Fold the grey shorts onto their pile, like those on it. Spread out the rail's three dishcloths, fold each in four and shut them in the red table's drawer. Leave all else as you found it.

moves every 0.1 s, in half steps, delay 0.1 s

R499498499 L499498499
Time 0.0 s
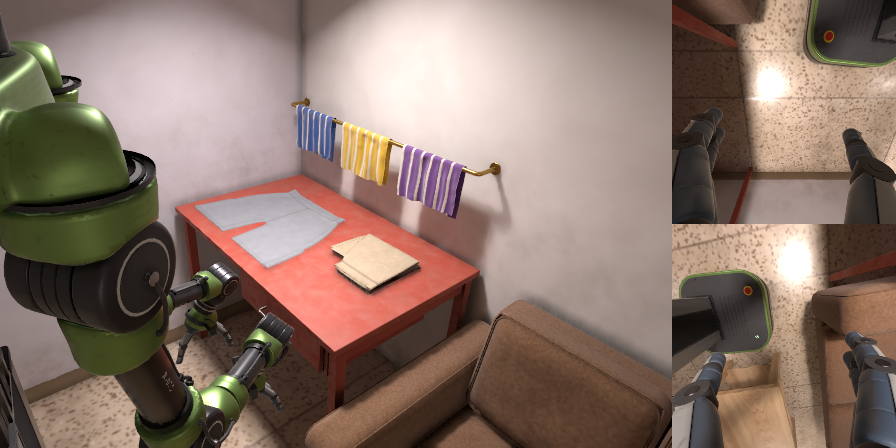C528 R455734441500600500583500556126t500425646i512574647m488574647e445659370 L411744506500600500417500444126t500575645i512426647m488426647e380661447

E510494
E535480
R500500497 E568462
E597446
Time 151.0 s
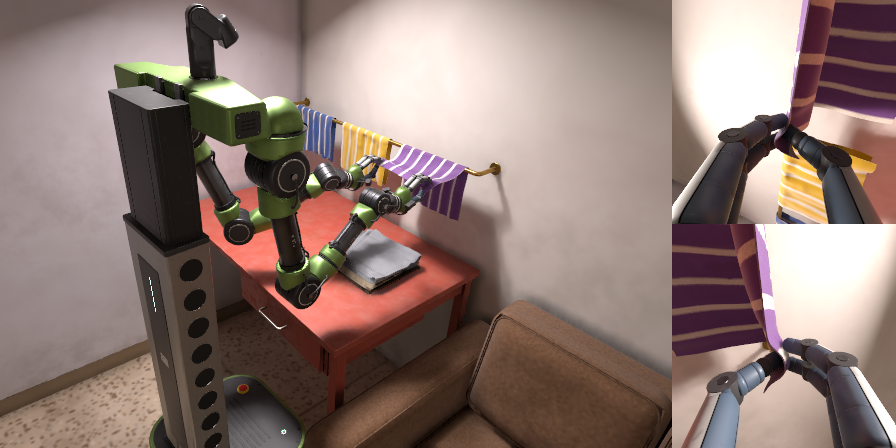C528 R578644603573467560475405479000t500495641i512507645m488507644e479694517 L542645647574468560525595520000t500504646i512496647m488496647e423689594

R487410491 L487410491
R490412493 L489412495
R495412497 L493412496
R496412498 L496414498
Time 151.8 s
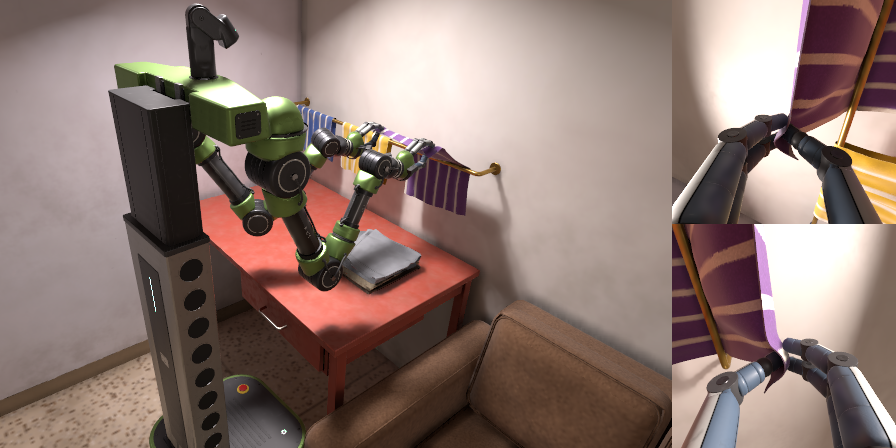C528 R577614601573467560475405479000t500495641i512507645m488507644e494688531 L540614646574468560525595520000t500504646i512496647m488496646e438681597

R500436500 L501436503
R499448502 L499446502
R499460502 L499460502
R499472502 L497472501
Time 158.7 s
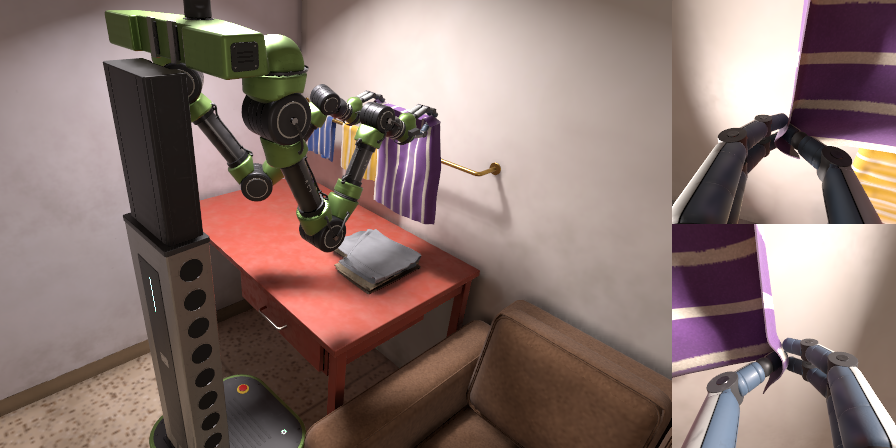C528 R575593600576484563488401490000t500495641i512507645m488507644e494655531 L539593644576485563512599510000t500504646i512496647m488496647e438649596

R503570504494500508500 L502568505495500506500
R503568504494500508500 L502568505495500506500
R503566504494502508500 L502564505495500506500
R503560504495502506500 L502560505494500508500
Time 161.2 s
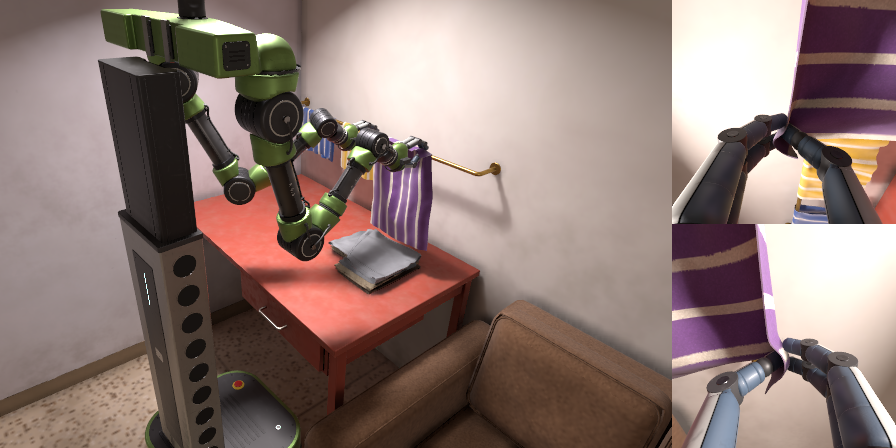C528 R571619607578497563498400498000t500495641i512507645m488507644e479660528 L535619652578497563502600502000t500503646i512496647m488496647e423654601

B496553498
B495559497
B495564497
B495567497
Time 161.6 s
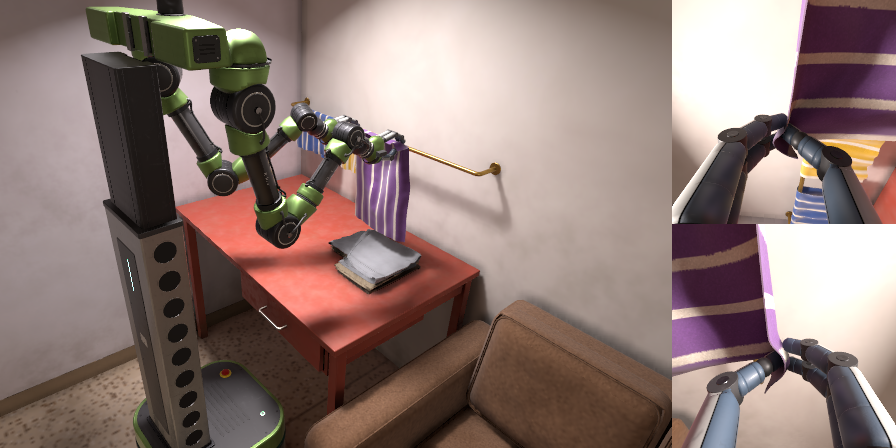C528 R554619622578497562497400498000t500495641i512507645m488507644e462660542 L518619667578497562502600502000t500503646i512496647m488496647e407654615

L495498502 B495569497
B494570497
B494570497
B495569497
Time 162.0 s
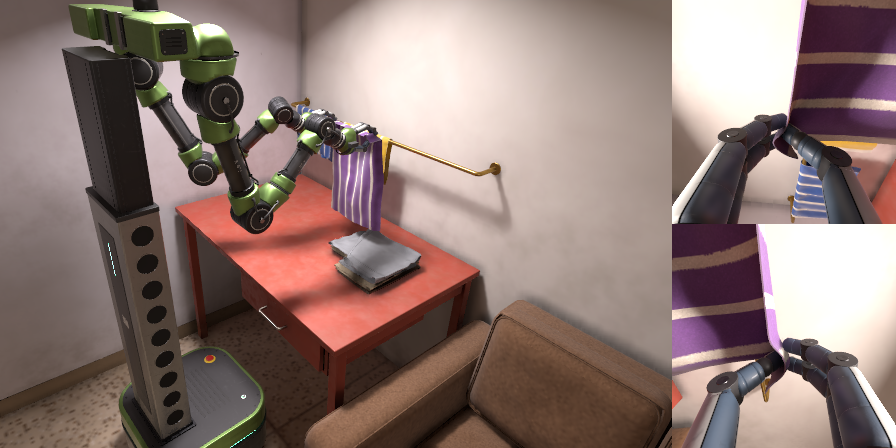C528 R529619644579497562497400498000t500495641i512507645m488507644e435660566 L494619689579497562502600502000t500503646i512496647m488496647e381654640

B495566497
B495562497
B496557497
B496551498
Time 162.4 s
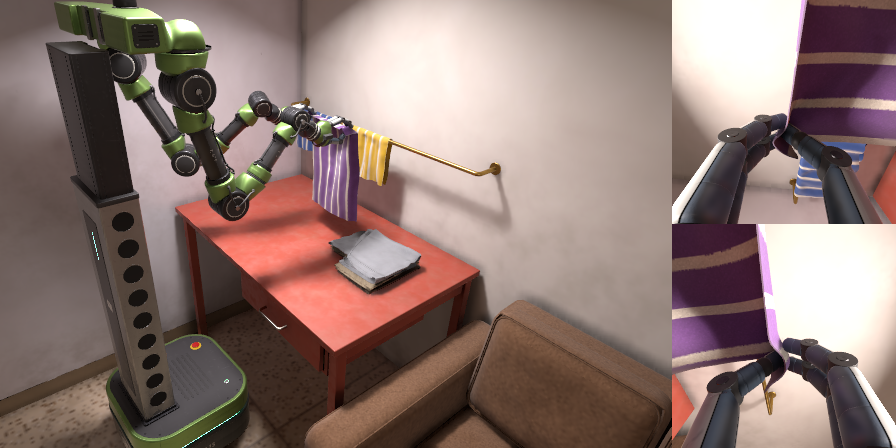C528 R512619659579497561497400498000t500495641i512507645m488507644e420660580 L477619705579497561502600501000t500503646i512496647m488496647e366654654

B496543498
B497535498
B498526499
B499517499
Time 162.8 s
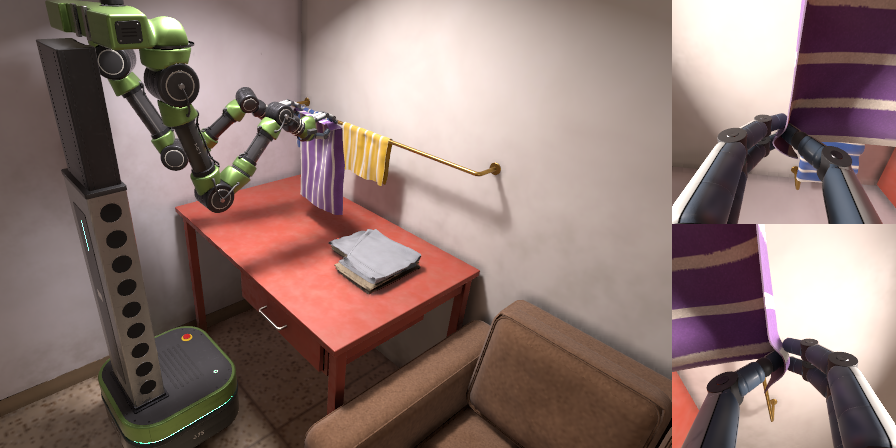C528 R499619670580497560497400498000t500495641i512507645m488507644e406660593 L465619716580497560502600501000t500503646i512496647m488496647e353654668

B500508500
hold
hold
hold
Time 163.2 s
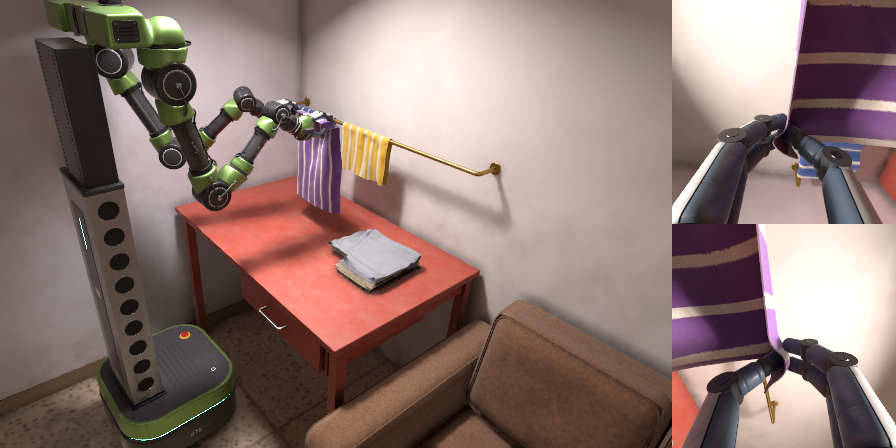C528 R498619672580497560497400498000t500495641i512507645m488507644e402660596 L463619718580497560502600502000t500503646i512496647m488496647e350654671

hold
hold
hold
hold
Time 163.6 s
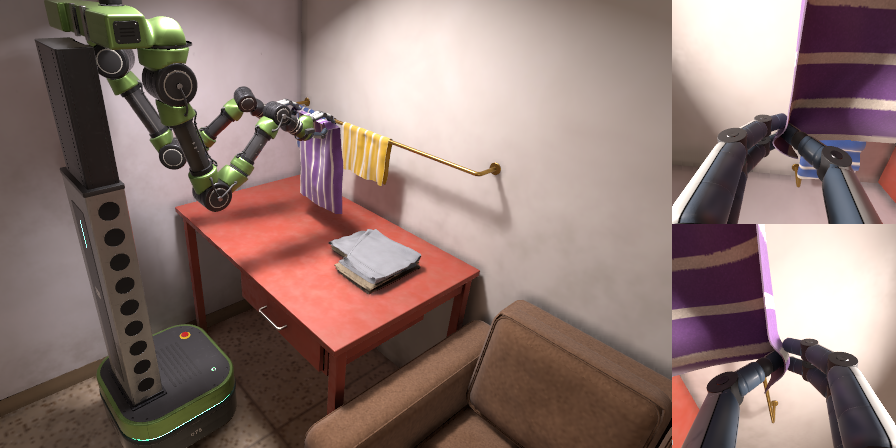C528 R498619672580497560497400498000t500495641i512507645m488507644e402660596 L463619718580497561502600502000t500503646i512496647m488496647e350654671

hold
hold
L498498499
E506500
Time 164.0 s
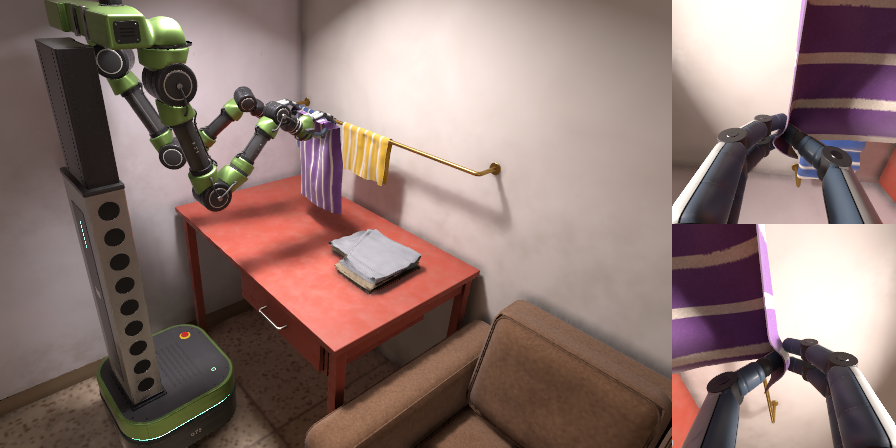C528 R498619672580497560497400498000t500495641i512507645m488507644e402660596 L463619718580497561502600502000t500503646i512496647m488496647e350654671

L496498500 E525500
E547500
E558500
E548500
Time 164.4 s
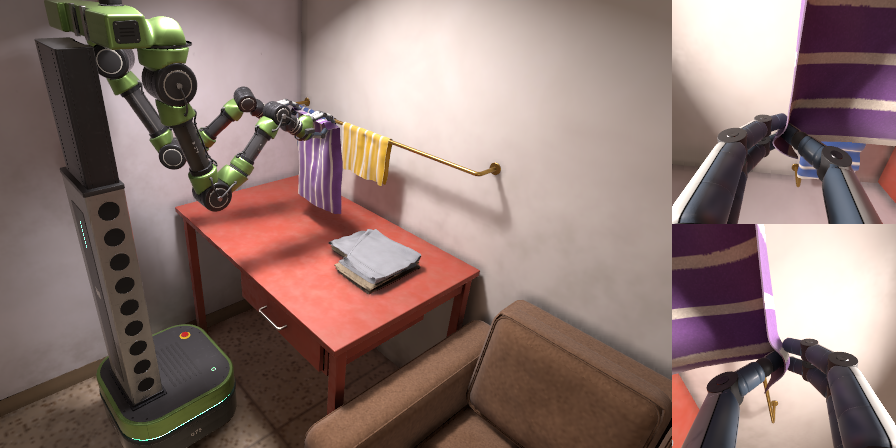C528 R498619672580497560497400498000t500495641i512507645m488507644e402660596 L463619718580497561502600502000t500503646i512496647m488496647e350654671

hold
hold
hold
hold
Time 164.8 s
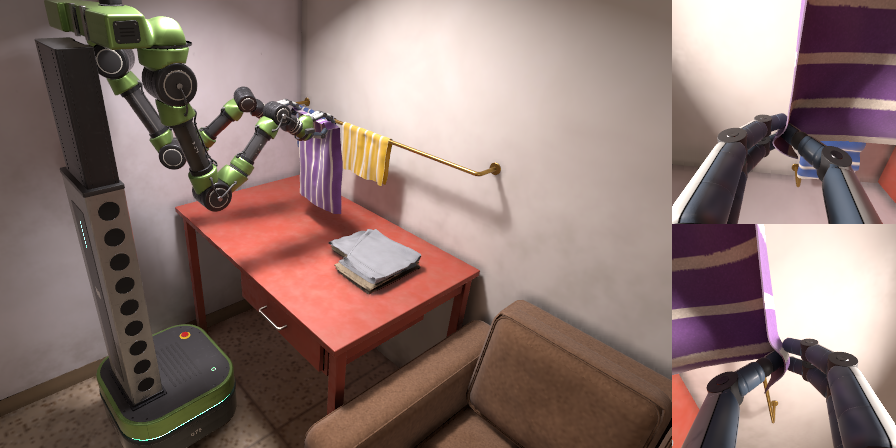C528 R498619672580497560497400498000t500495641i512507645m488507644e402660596 L463619718580497561502600502000t500503646i512496647m488496647e349654671

hold
hold
hold
hold
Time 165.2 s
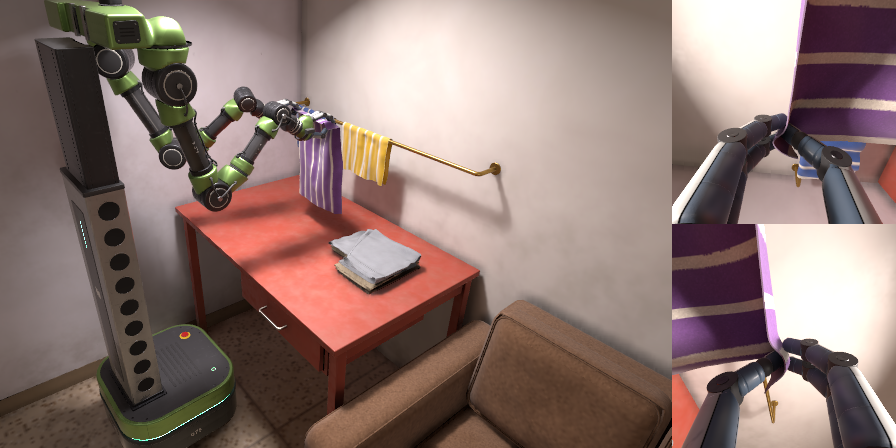C528 R498619672580497560497400498000t500495641i512507645m488507644e402660596 L463619718580497561502600502000t500503646i512496647m488496647e349654671

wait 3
R496500505 L496500505
R497502513 L496502512
R497504523 L497504523
R498508532499498502500 L497506533499498502500
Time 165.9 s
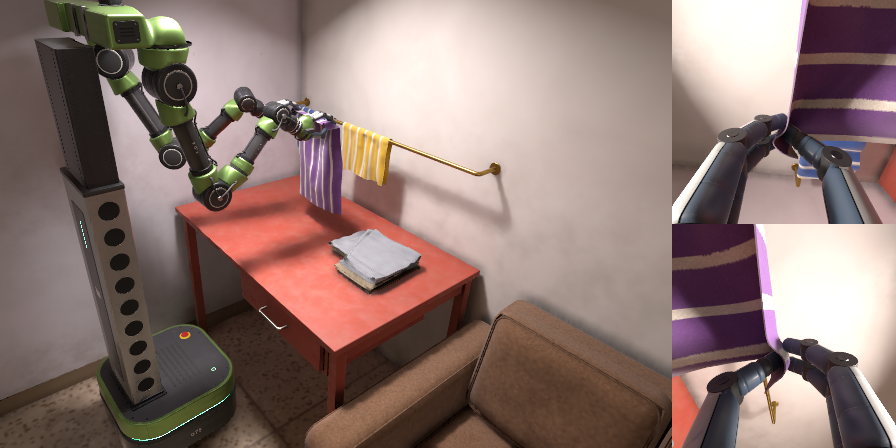C528 R498620673580497560497400498000t500495641i512507645m488507644e402659597 L463620719580497561502600502000t500503646i512496647m488496647e349654671

R498512544 L495510545
R499514553499498502500 L494514552
R497516562499498502500 L493518561499498502500
R498518567498498503500 L492518565499498502500
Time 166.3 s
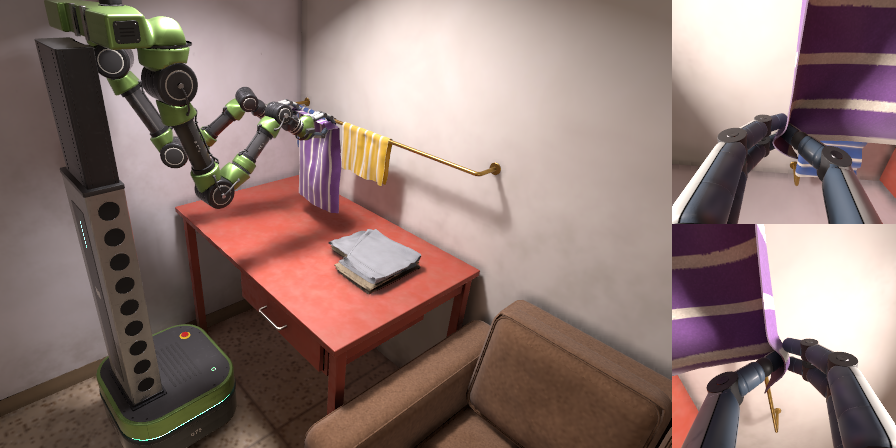C528 R498622681579498561498400499000t500495641i512507645m488507644e404659600 L463622727579498561501600501000t500503646i512496647m488496647e349654673

R498520570 L493518566498498503500
R498518570498498503500 L495518567
R499518566 L494518565499498502500
R498516560499496502500 L494518559499498502500
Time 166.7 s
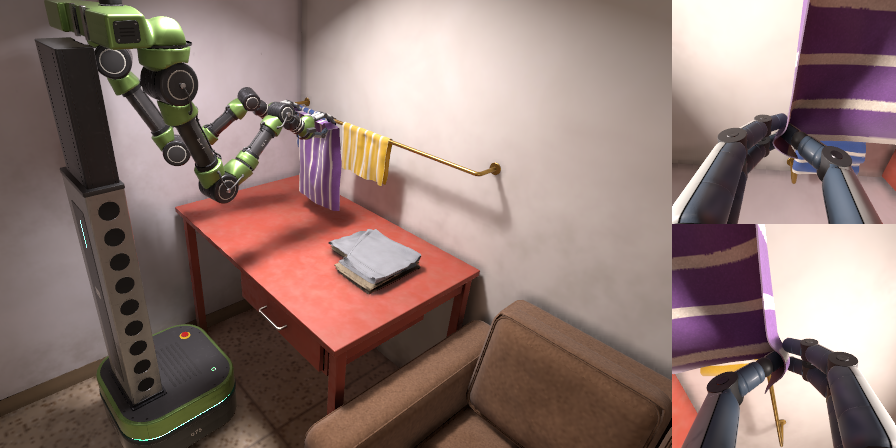C528 R498626694578500562500400500000t500495641i512507645m488507644e406657605 L462626739578500562500600500000t500503646i512496647m488496647e350653678

R497514552 L494514552499498502500
R498512542499498502500 L495510542499498502500
R498508532 L496508530
R498504522 L497504520
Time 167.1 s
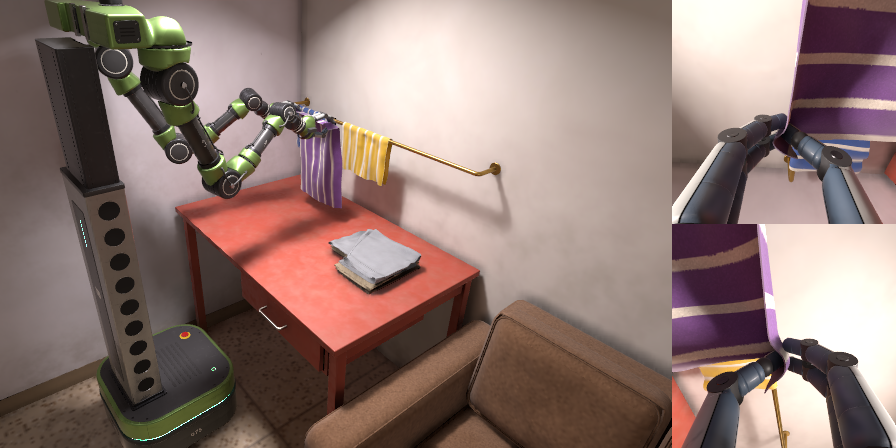C528 R498629703578501563501400501000t500495641i512507645m488507644e408655610 L462629748578502563499600499000t500503646i512496647m488496647e350652681

R500502510 L496502512
hold
R498498499
hold
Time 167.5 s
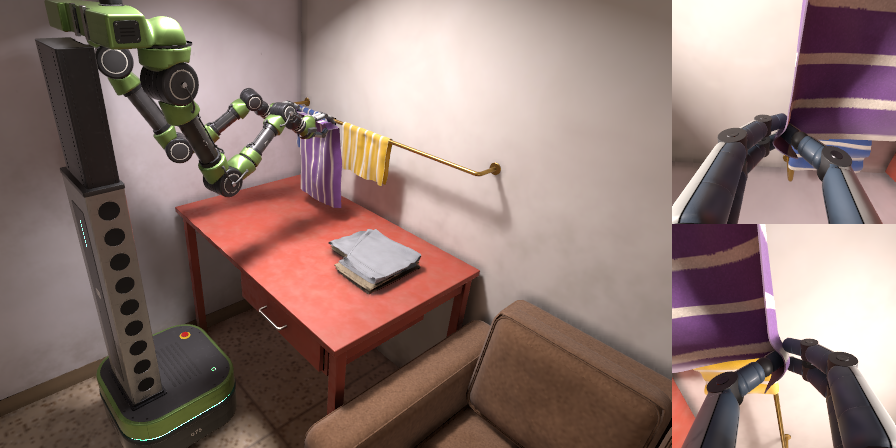C528 R498629705578502563501400501000t500495641i512507645m488507644e408654612 L462629750578502563499600499000t500503646i512496647m488496647e350652682

hold
L498498499
R500500497 L498500499
R498506496499500502500 L497504498499500502500
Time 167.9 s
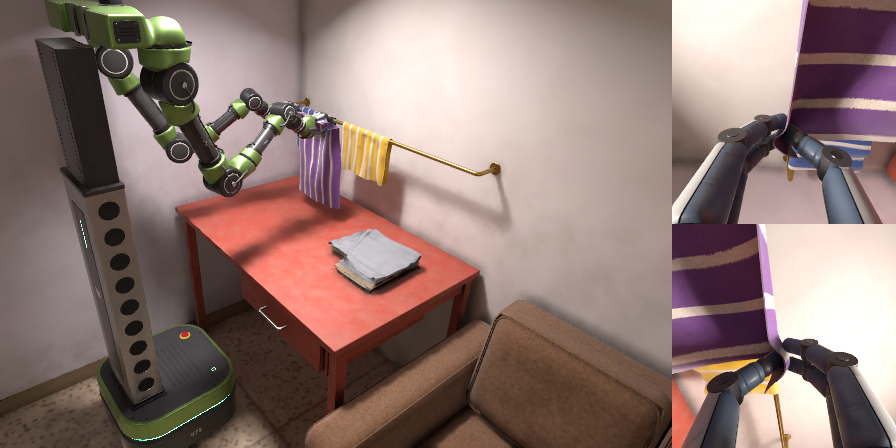C528 R498629705577502563501400501000t500495641i512507645m488507644e408654612 L462629750578502563499600499000t500503646i512496647m488496647e350652682

R498514496498500503500 L497514498498500503500
R497524495496500505500 L495524496496500505500
R495534493495500506500 L494536495495500506500
R489544491494500508500 L489546491494500508500
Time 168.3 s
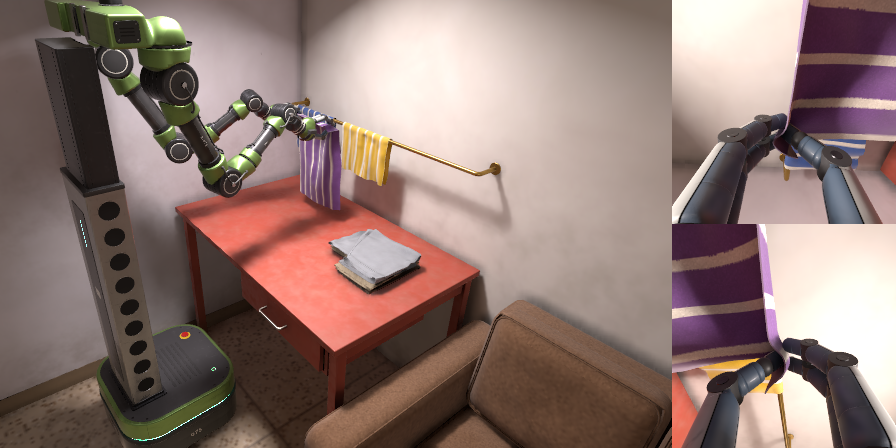C528 R498632705577504563503400503000t500495641i512507645m488507644e408654611 L462632750578504563497600497000t500503646i512496647m488496647e350652682

R486554489493500509500 L486554489493500509500
R480560484491500511500 L480558484491500511500
R476562478491500511500 L473562479491500511500
R467560471491500511500 L466560473491498511500
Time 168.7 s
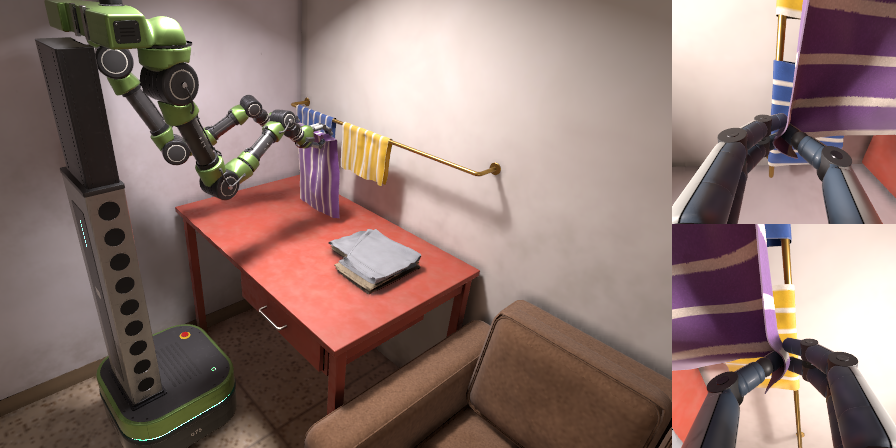C528 R496642703577512563509401507000t500495641i512507645m488507644e406656609 L459642748577512563491599493000t500503646i512496647m488496647e347654681

R459556465490500513500 L458556466491498511500
R453554460490500513500 L452552461490500513500
R450550457490500513500 L448552459490500513500t500475485
R447552458488500511500 L448552459490500513500
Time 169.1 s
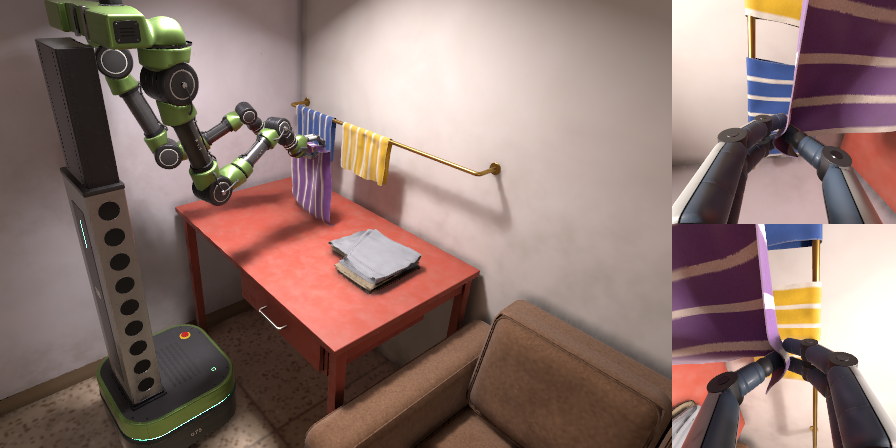C528 R487654696575522562517402514000t500495641i512507645m488507644e400659601 L451654741576522562483598486000t500503645i512496647m488496647e339657676

R448552459488500511500 L448554459490500513500
R451554459490500513500 L450554460489500514500
R454554461489500514500 L452554461489500514500
R454554461489500514500 L453554463489500514500
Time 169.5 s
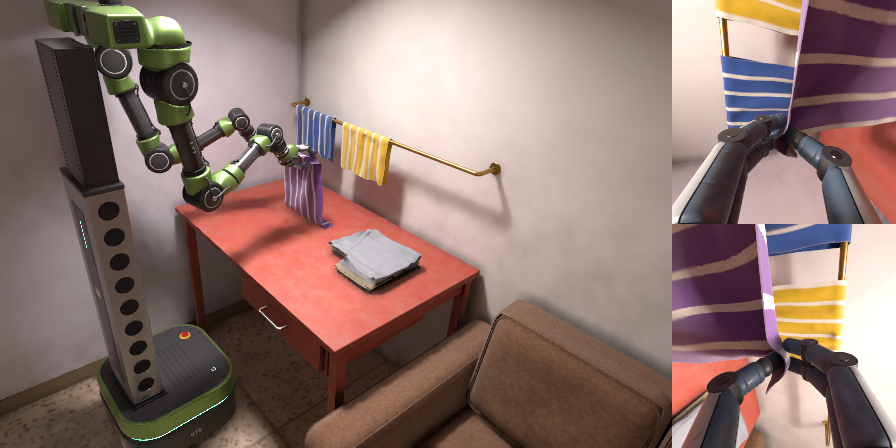C528 R479664689573532560524405520000t500495641i512507645m488507644e394661595 L442664734573532560475595480000t500503645i512496647m488495647e331660672

R454554461489500514500 L453554463487500513500
R453554460489500514500 L452554461487500513500
R452552461489500514500 L452552461489500514500
R452552461488500516500 L452554461488500516500
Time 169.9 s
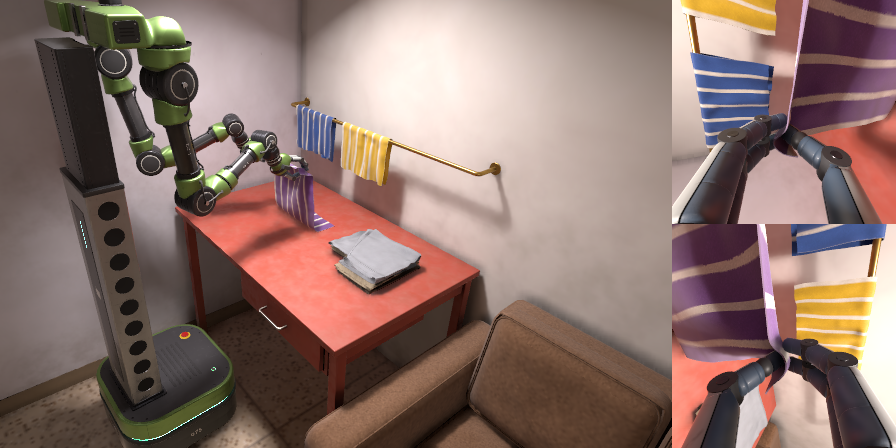C528 R472673683571541558531409526000t500495641i512507645m488507644e391662590 L435673728571541558469591474000t500503645i512496647m488495647e326661670

R454554461488500516500 L453554463488500516500
R454554461488500516500i500485493 L453554463488500516500
R454554461487500513500 L453554463489500514500
R454554461487500513500 L452554461489500514500
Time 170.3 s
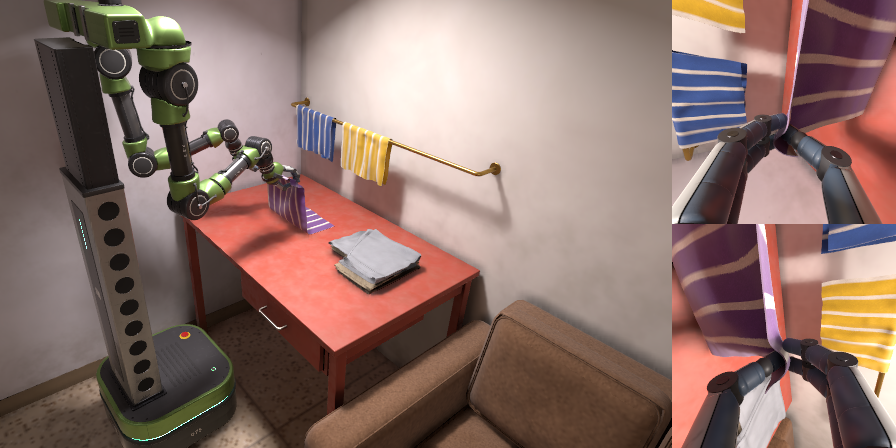C528 R463683677567551555540414532000t500495641i512507645m488507644e386662584 L427683721567551554461586468000t500503645i512495647m488495647e320662667

R453554460489500514500 L452552461489500514500
R452554461489500514500 L452554461489500514500
R452554461488500516500 L453554463488500516500
R454554461488500516500 L453554463488500516500
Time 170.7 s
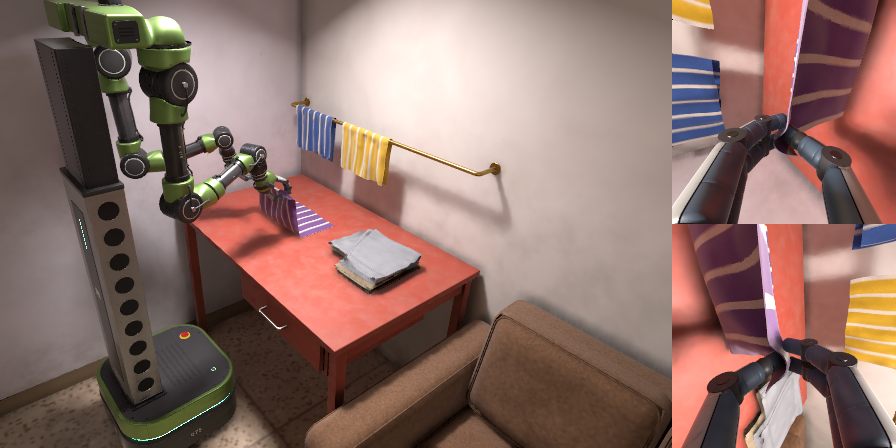C528 R455692670562560551546420538000t500495641i512507645m488507644e382662579 L419692714562560551454580462000t500503645i512495647m488495647e313662665

R454554461488500516500 L453554463488500516500
R453554460488500516500 L452554461488500516500
R453554460488500516500 L452554461488500516500
R454554461488500516500 L452556461488500516500
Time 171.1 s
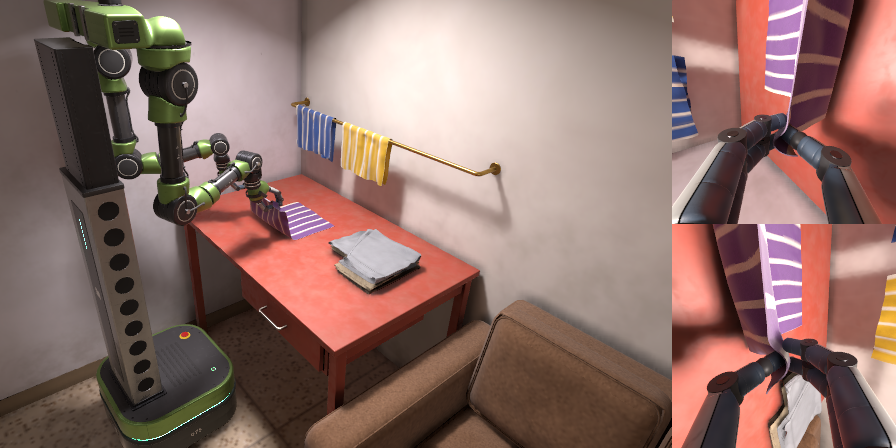C528 R447702663556569546554428544000t500495641i512507645m488507644e379662574 L411702708556569546447572456000t500502645i512495647m488495647e308662663

R453556463488500516500 L454556461488500516500
R453556463488500516500 L453556463488500516500
R454556461488500516500 L455556464488500516500
R454554461488500516500 L453554463488500516500
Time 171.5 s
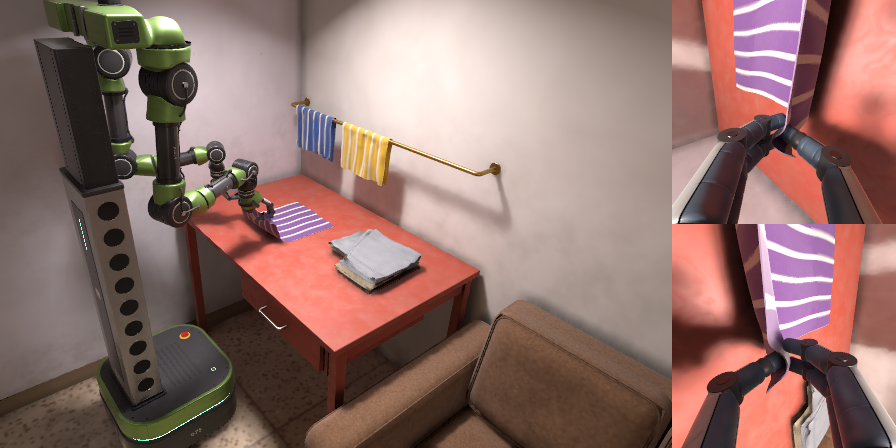C528 R439712657549577540560436549000t500495641i512507645m488507644e377662570 L402712701549577540440564451000t500502645i512495647m488495647e304662662

R453554460488498516500 L452554461488500516500
R452552461488498516500 L450552460488500516500
R450550460488500516500 L450550460486500517500
R450548457485500516500 L448548459486500517500
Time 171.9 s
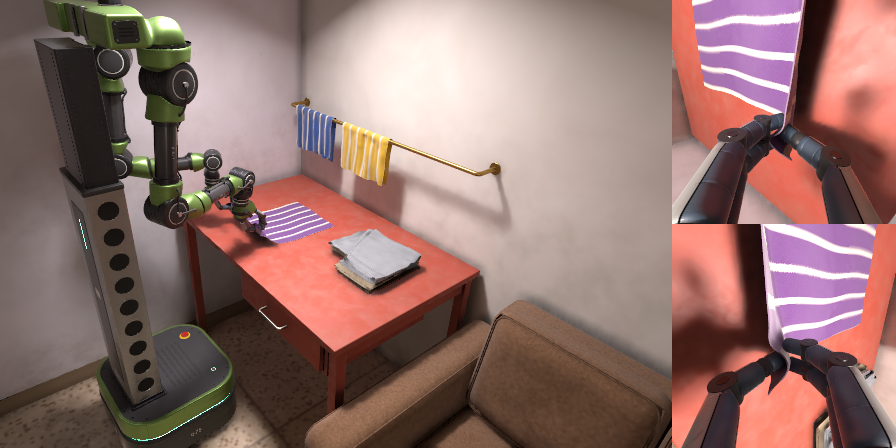C528 R430722650541584534565446553000t500495641i512507645m488507644e375661566 L394722694542584534435554447000t500502645i512495647m488495647e300662661

R450546457485500516500 L450544460488500516500
R453540460488500516500 L452540461486500514500
R456534462489500514500 L455534464486500514500
R462526467490500513500 L461528469489500514500
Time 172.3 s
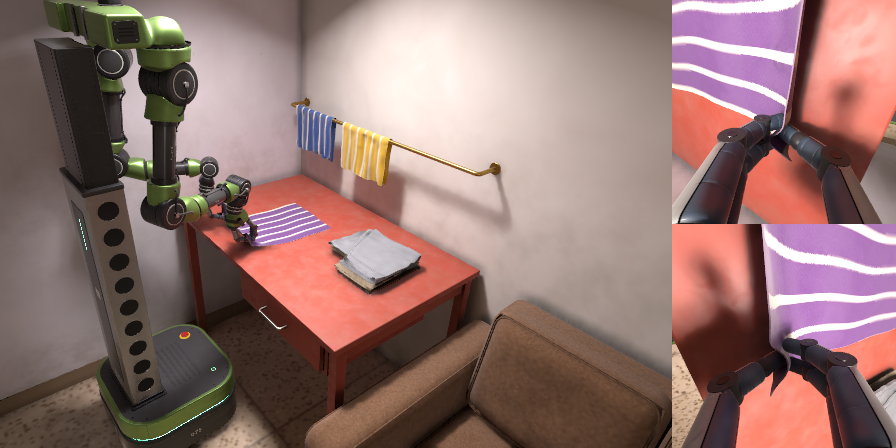C528 R422730643534590527570457557000t500495641i512507645m488507644e374660563 L385730687533590527430543443000t500502645i512495647m488495647e297661660

R467522474491500511500 L467522474491500511500
R477516481493500509500 L477516481494500508500
R483510486 L483510486495500506500
hold
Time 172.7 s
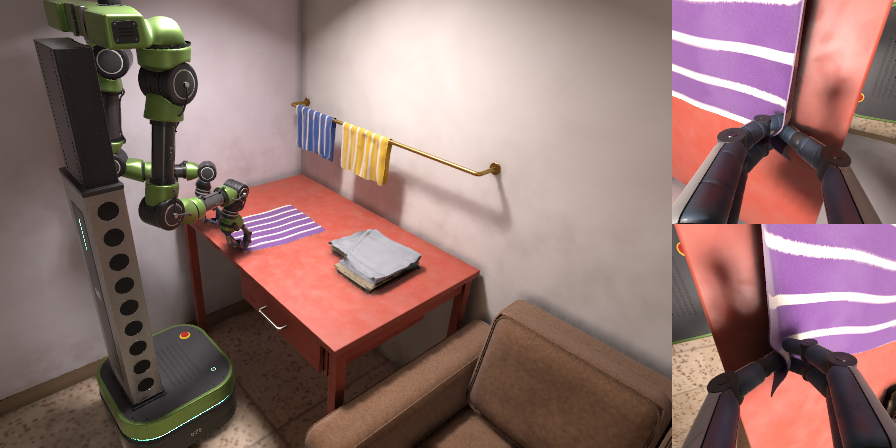C528 R416734638528593522572464559000t500495641i512507645m488507644e374660561 L380734683528593523428536440000t500502645i512495647m488495647e295661660

R497502495
hold
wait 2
R495500496499500502500t500514493i500486493 L495500496t500478486i500520489m500519490
R492498494t500505497i500495496m500495497 L492498494499500502500t500490492i500510494m500509494
